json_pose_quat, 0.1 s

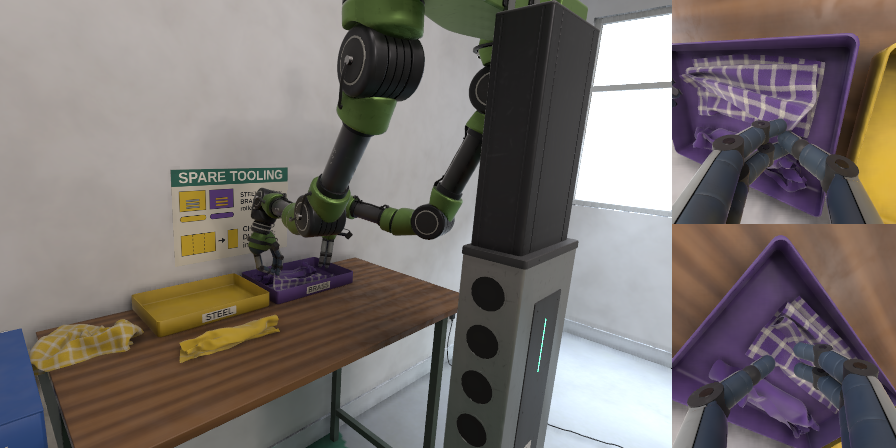R 612 -113 912, 0 18 -98, -79 61 11, 18, tips 0 -18 144, 12 18 146, -12 17 145. L 631 87 915, 0 -38 -93, 3 93 -38, 0, tips 0 2 144, 12 -6 148, -12 1 146. Base. Camera -430 777 1344, 73 -66 -21, -66 -75 4
{"right": {"position": [0.612, -0.113, 0.912], "rotation": [0.039, -0.436, 0.896, 0.079], "gripper": 0.018, "thumb": [0.000, -0.018, 0.144], "index": [0.012, 0.018, 0.146], "middle": [-0.012, 0.017, 0.145]}, "left": {"position": [0.631, 0.087, 0.915], "rotation": [0.003, 0.017, 0.981, -0.193], "gripper": 0.000, "thumb": [0.000, 0.002, 0.144], "index": [0.012, -0.006, 0.148], "middle": [-0.012, 0.001, 0.146]}, "base": [0.000, 0.000, 0.000]}

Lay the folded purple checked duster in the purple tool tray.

{"right": {"position": [0.603, -0.110, 0.908], "rotation": [0.032, -0.505, 0.861, 0.054], "thumb": [0.000, -0.019, 0.145], "middle": [-0.012, 0.018, 0.146]}, "left": {"thumb": [0.000, -0.021, 0.129], "index": [0.012, 0.018, 0.135], "middle": [-0.012, 0.018, 0.135]}}
